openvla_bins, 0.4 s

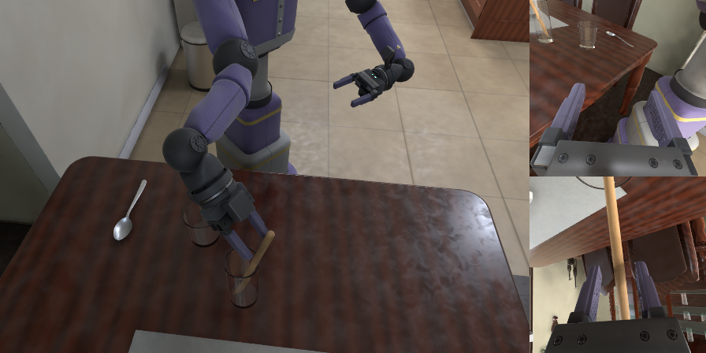R -17 103 589, 55 79 28, 60 -60 52, 36. L 210 -213 962, -88 41 -24, -47 -71 52, 68. Camera 765, 1 -65 -76

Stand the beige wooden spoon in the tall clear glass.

108 108 127 128 128 128 255 128 128 128 128 128 128 255
